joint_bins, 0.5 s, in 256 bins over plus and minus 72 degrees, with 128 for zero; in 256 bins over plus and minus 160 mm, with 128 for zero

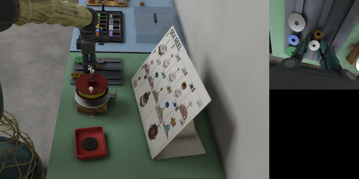R joints 138 -5 63 104 -42 -59 65, 511 264 31, 0 -1 -100, 30 -95 1, 32. Torso joints 417. Camera 926 -758 881, -15 73 -67, 97 25 6

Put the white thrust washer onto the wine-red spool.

133 132 133 123 134 117 125 53 127
